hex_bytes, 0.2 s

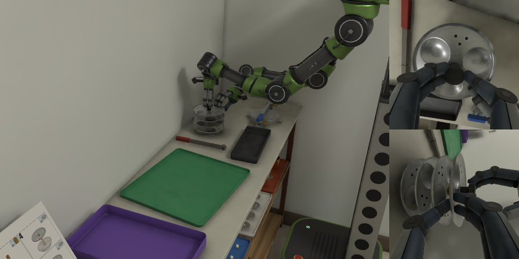R 133 849 1954, -69 26 -67, -19 -97 -18, 0, tips 0 -9 145, 12 6 146, -12 6 146. L 83 820 1910, -1 100 -1, 22 1 97, 22, tips 0 22 144, 12 -16 146, -12 -18 146. Base. Camera 964, 1 45 89, 100 -2 0

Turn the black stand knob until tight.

7FB7FD800800800800FFF8008008008008008008008008007FA80880680C7FBC47F128007F37FF80080E7FF800800800800800800
